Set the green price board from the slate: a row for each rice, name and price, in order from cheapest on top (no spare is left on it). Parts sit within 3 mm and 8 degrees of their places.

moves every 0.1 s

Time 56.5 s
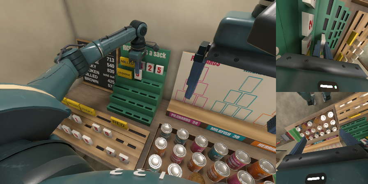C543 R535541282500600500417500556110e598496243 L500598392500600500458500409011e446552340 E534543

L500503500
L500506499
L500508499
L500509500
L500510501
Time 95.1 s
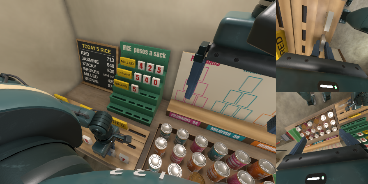C543 R535541282500600500417500556110e598496243 L469642305500600499458499409017e400560315 E534543

hold
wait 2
L500499500
L500493500
L500486500
L501478502
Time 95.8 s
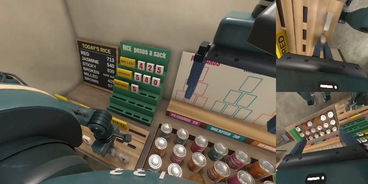C543 R535541282500600500417500556110e598496243 L469639305500600499458499409011e399558315 E534543

L502471506
L507463516
L511459525
L516464534
L520472540
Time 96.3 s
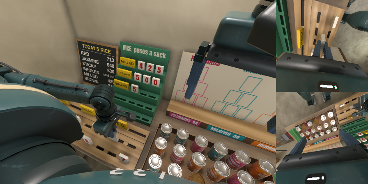C543 R535541282500600500417500556110e598496243 L474619316500600499458499409011e400553318 E534543

L523479543
L525484545
L526487546
L526487546
L526488545e532507518
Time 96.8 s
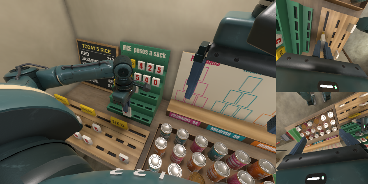C543 R535541282500600500417500556110e598496243 L487611338500600499458499409011e415561327 E534543

L526488546
L526489547
L525493546
L523501545
L520509541
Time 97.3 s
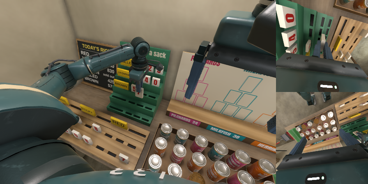C543 R535541282500600500417500556110e598496243 L502606366500600499458499409011e435563335 E534543

L515512531
L509510519
L503506509
hold
hold
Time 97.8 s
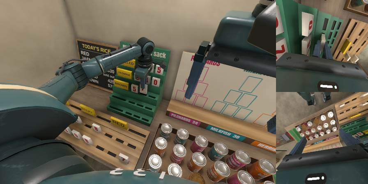C543 R535541282500600500417500556110e598496243 L507610376500600500458500409011e443563337 E534543

hold
L500504500
L500507500
L500508500
L500509500
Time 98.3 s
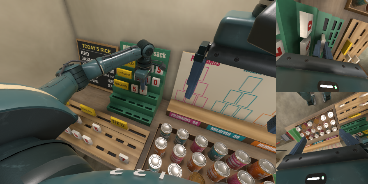C543 R535541282500600500417500556110e598496243 L507613376500600500458500409011e443564337 E534543

L500510499
L501510500
L501506500
L500502500
hold
hold
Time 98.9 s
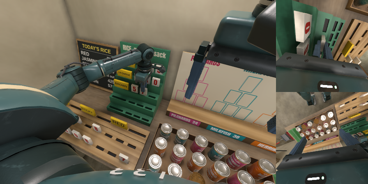C543 R535541282500600500417500556110e598496243 L507616376500600500458500409011e443566336 E534543

L499501500500500500511
hold
hold
hold
L501495500
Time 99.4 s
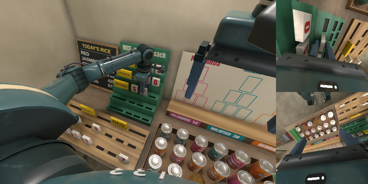C543 R535541282500600500417500556110e598496243 L507616376500600500458500409022e443566336 E534543

L501488500
L496478497500500500506e493489502
L487469491
L476474483
L464491476
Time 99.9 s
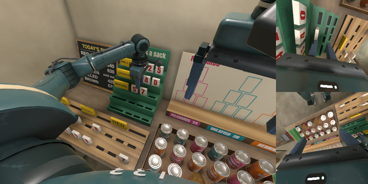C543 R535541282500600500417500556110e598497243 L499605371500600500458500409028e436562336 E534543

L457507472
L455517471
L457521472
L458522473
L458523473
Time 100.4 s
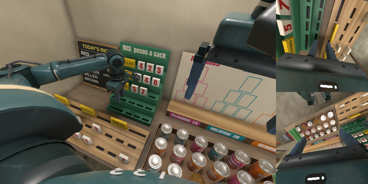C543 R535541282500600500417500556110e598497243 L475614355500600500458500409028e409558325 E534543

L457524473
L458523473
L459523473
L461525474
L465528475
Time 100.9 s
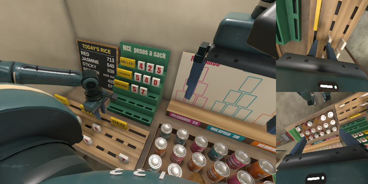C543 R535541282500600500417500556110e598497243 L452628340500600500458500409028e393540312 E534543

L474526480
L485520487
L494513493
hold
L500501500
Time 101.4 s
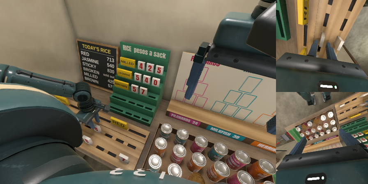C543 R535541282500600500417500556110e598497243 L447636335500600499458499409028e391536309 E534543

hold
hold
L500506500
L500513500
L500516500
L500515500
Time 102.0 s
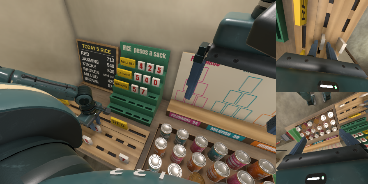C543 R535541282500600500417500556110e598497243 L447641335500600499458499409028e392539310 E534543

L500509500
hold
hold
L500500500500500500479
hold
hold
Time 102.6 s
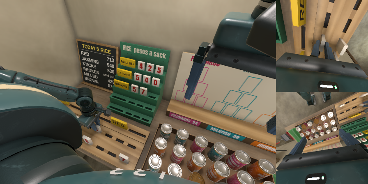C543 R535541282500600500417500556110e598497243 L447643335500600499458499409018e393541311 E534543

hold
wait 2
L500499500
L500494500
L500487500
L500479501
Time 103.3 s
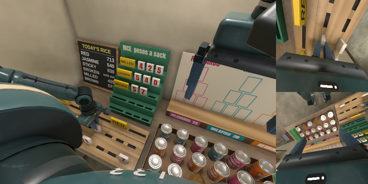C543 R535541282500600500417500556110e598497243 L447640335500600499458499409011e392539310 E534543

L501472502
L504464507
L510457512
L522462515499500500500
L534470517
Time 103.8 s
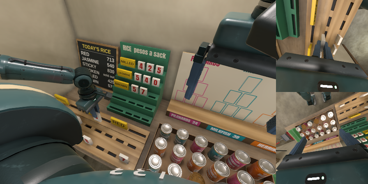C543 R535541282500600500417500556110e598497243 L452620340500600499458499409011e391534309 E534543

L542480517
L546486517e526545527
L548489516e534541529
L549489516501500500500
L548490515
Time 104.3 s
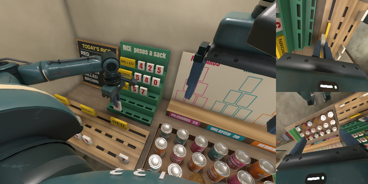C543 R535541282500600500417500556110e598496243 L477611349500600499458499409011e407556323 E534543

L548490516
L548491516
L548491515
L547492517
L545495520
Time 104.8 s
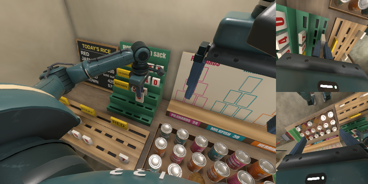C543 R535541282500600500417500556110e598496243 L504606358499600499458499409011e434565334 E534543

L538502524
L530509528
L519512523
L510509515
L503505507
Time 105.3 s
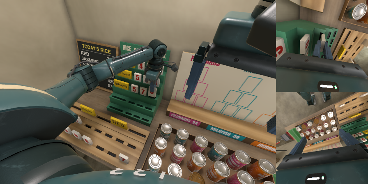C543 R535541282500600500417500556110e598496243 L519610370499600499458499409011e452566337 E534543

L500502503
hold
hold
L500503500
L500505500
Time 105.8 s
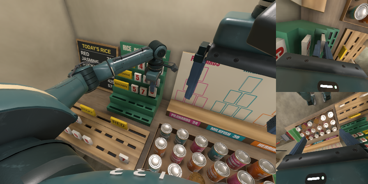C543 R535541282500600500417500556110e598496243 L519611370500600500458500409011e452566337 E534543

L500507500
L500509500
L500511500
L500511500
L500506500
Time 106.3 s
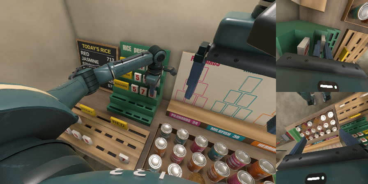C543 R535541282500600500417500556110e598496243 L519616370500600500458500409011e452568336 E534543

hold
L500500499
hold
L500500500500500500511
hold
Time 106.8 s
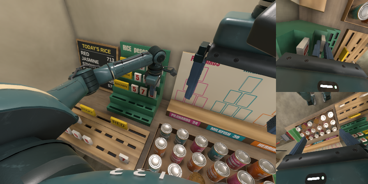C543 R535541282500600500417500556110e598496243 L519616370500600500458500409018e452568336 E534543

hold
hold
L500499500
L500493500e498494502
L499485499500500500506
L494475496
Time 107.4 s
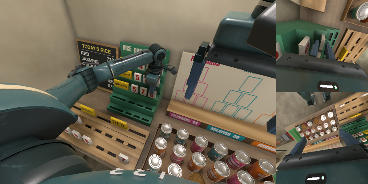C543 R535541282500600500417500556110e598497243 L519613370500600500458500409023e452566337 E534543

L486470491
L473480484
L462498477
L459514475
L461523476
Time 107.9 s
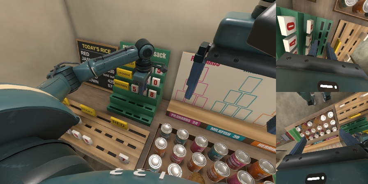C543 R535541282500600500417500556110e599497243 L503607361500600500458500409028e434566334 E534543

L462527477e456498484
L462529477
L463529477
L465529478499500500500
L469531480
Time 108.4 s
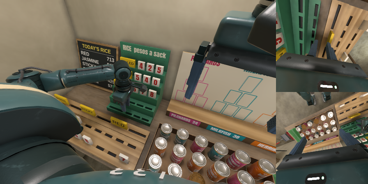C543 R535541282500600500417500556110e598496243 L482623348500600499458500409028e411562324 E534543

L475530482
L484524486
L492516492
L497508497
hold
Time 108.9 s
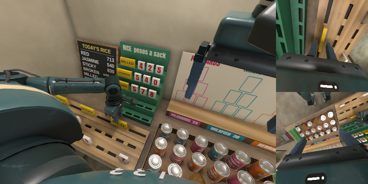C543 R535541282500600500417500556110e598496243 L474634341500600499458499409028e405561320 E534543

hold
hold
L500507500
L500514500
L500516500
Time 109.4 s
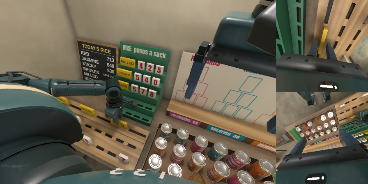C543 R535541282500600500417500556110e598496243 L474637341500600499458499409028e405562319 E534543

L500514500
L500509499
L500503500
hold
L500500500501500500478
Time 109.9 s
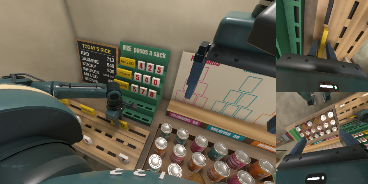C543 R535541282500600500417500556110e598496243 L474641341500600499458499409028e406564319 E534543

hold
L500500500
hold
hold
hold
L500499500
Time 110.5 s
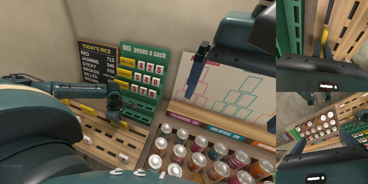C543 R535541282500600500417500556110e598496243 L474641341500600500458500409011e406564319 E534543

L500494500
L500487501
L501479501
L502472503
L504464511
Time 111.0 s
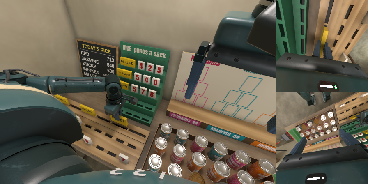C543 R535541282500600500417500556110e598496243 L475630343500600500458500409011e405560320 E534543

L505459521
L498467532
L489478541
L483490546
L483498548e509500507
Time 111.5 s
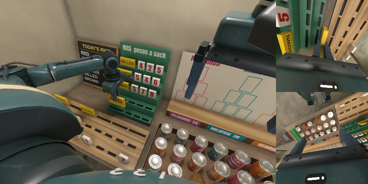C543 R535541282500600500417500556110e598496243 L472617361500600499458499409011e407558323 E534543

L491507546e516506510
L500513542
L504513531
L505510518
L503505507
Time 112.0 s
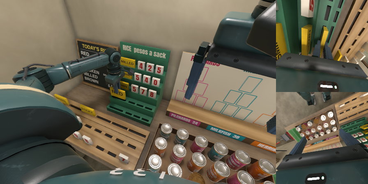C543 R535541282500600500417500556110e598496243 L471623380500600500458500409011e417562328 E534543

L501502502
hold
hold
L500503499
L501506499499500500500
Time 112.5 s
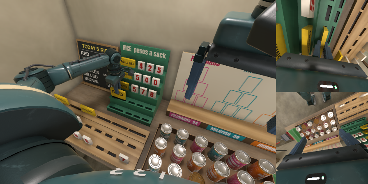C543 R535541282500600500417500556110e598497243 L471624380500600500458500409011e417563328 E534543

L501508499
L500509500
L499510500
L500510500
L501506500
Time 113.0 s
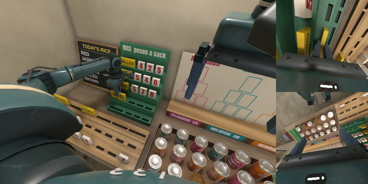C543 R535541282500600500417500556110e598497243 L471629380500600499458499409011e418565328 E534543

hold
hold
L500500500500500500511
hold
hold
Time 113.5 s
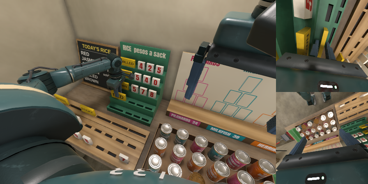C543 R535541282500600500417500556110e598497243 L471629380500600499458499409022e418565328 E534543

hold
L500499500
L500493500
L500485499500500500506
L501474492
L503468483
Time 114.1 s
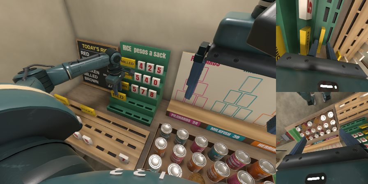C543 R535541282500600500417500556110e598497243 L471620378500600500458499409028e417563328 E534543

L505478469
L508492455
L509503449
L510508449
L510510450
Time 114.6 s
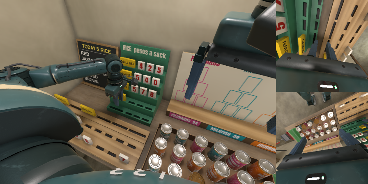C543 R535541282500600500417500556110e598497243 L476618353500600500458500409028e408559323 E534543

L509511450e493497495
L510511450
L510510450
L510511449
L510511450
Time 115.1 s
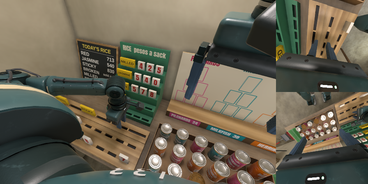C543 R535541282500600500417500556110e598497243 L481624324500600499458499409028e406561321 E534543

L510511451
L509512452
L507516454
L504520462
L501518474
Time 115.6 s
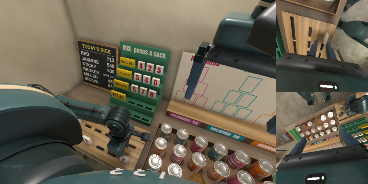C543 R535541282500600500417500556110e598497243 L485631302500600499458499409028e411573319 E534543

L498514487
L498508495
hold
L500500500
hold
L500501500
L500507500
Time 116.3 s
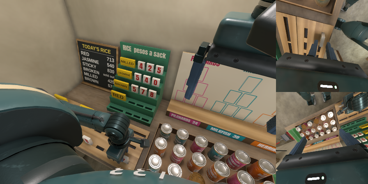C543 R535541282500600500417500556110e598497243 L484636298500600499458499409028e411575317 E534543

L500513500
L500515500
L500514500
L500509500
hold
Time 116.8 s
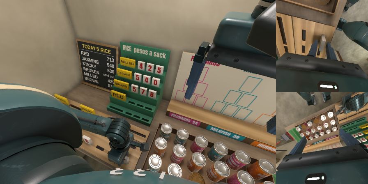C543 R535541282500600500417500556110e598497243 L484642298500600499458499409028e412578316 E534543

hold
L500499500500500500478
hold
L500500500
hold
hold
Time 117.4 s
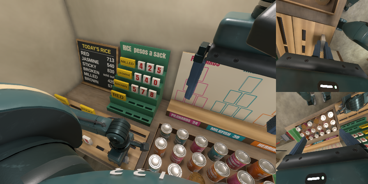C543 R535541282500600500417500556110e598497243 L484642298500600499458499409011e411578316 E534543

hold
L500499500
L500494500
L500488500e501494505
L501480501
L503473504
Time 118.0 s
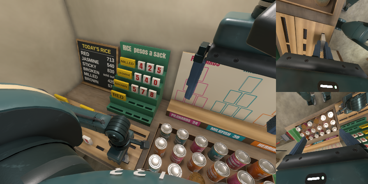C543 R535541282500600500417500556110e598497243 L484637298500600499458499409011e412576317 E534543

L507465511
L510460520
L509465531
L506474541
L502485547
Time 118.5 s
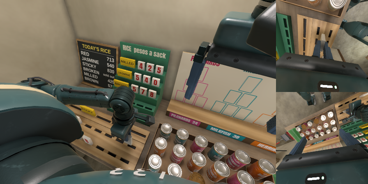C543 R535541282500600500417500556110e598497243 L488619312500600499458499409011e414569323 E534543

L499493550
L497498551
L497499552
L497498552501500500500
L497499551
